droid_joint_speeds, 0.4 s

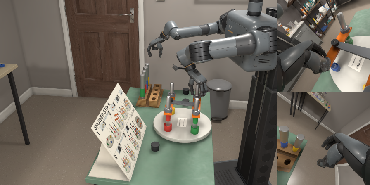R joints -32 64 18 124 37 -65 50, 429 -521 234, 0 -1 -100, 86 -51 0, 49, tips 17 14 124, 26 79 124, 6 80 125, -13 41 67. L joints 85 17 -93 108 110 -93 -124, 294 -36 169, 0 1 -100, 64 -76 0, 32, tips 17 -23 124, 26 -71 125, 6 -73 125, -13 -40 66. Torso joints 713. Base. Camera 801 1314 916, -12 -88 -46, -99 15 -3

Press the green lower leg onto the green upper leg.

[0.00, 0.00, 0.00, 0.01, 0.00, 0.00, 0.00, 0.49, 0.000, 0.000, 0.000, 0.000, 0.000, 0.000, 0.000, 0.000, 0.000, 0.000, 0.000, 0.000, 0.07, -0.10, -0.06, 0.08, -0.18, -0.15, -0.37, 1.00, 0.009, -0.086, -0.035, -0.002, 0.046, -0.016, 0.000, 0.051, -0.019, 0.001, 0.000, -0.006, 0.000, 0.000, 0.000, 0.000]
